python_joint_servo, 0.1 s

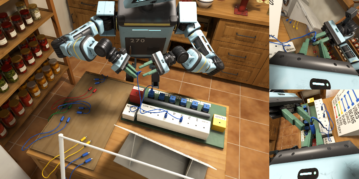R joints 106 47 -65 115 -84 57 -5, 500 -67 262, 26 75 -61, 95 -32 1, 13. L joints 82 31 -47 120 -112 47 36, 493 -28 280, 35 -91 -23, -75 -42 51, 34. Torso joints 420. Base. Camera 1311 -75 1023, -68 0 -73, 0 100 1
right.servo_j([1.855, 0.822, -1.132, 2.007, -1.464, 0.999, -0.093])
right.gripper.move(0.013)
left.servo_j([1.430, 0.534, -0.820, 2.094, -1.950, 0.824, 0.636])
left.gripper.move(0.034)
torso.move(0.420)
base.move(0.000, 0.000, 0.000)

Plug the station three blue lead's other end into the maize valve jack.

right.servo_j([1.855, 0.822, -1.132, 2.008, -1.465, 0.999, -0.092])
right.gripper.move(0.000)
left.servo_j([1.446, 0.482, -0.840, 2.043, -1.977, 0.825, 0.633])
